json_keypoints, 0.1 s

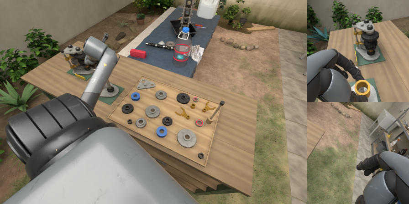R 486 -380 332, 0 0 -100, 100 0 0, 96, tips 17 -13 122, 29 106 123, 6 107 125, -18 107 121. L 349 675 245, 43 13 -89, 43 -90 8, 11, tips 15 -28 123, 25 -66 125, 6 -44 64, -13 -42 57. Base. Head 43 54. Camera 103 51 721, 43 40 -81, 68 -73 0
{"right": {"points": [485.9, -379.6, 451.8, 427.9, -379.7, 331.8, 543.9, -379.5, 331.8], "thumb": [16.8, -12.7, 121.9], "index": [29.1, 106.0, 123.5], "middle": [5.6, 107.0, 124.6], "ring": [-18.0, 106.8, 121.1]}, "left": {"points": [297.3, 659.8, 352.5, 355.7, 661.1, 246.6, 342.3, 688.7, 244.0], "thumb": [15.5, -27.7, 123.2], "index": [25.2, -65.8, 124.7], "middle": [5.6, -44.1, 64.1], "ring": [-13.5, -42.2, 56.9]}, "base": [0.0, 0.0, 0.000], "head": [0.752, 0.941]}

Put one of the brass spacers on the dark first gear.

{"right": {"points": [486.4, -380.4, 451.3, 428.4, -380.5, 331.3, 544.4, -380.4, 331.3]}, "left": {"points": [289.9, 666.0, 346.4, 345.9, 672.7, 240.0, 337.2, 690.6, 238.4], "thumb": [21.5, -46.7, 117.2], "index": [24.3, -47.5, 118.6], "middle": [5.6, -45.1, 63.1], "ring": [-13.5, -43.2, 55.9]}}
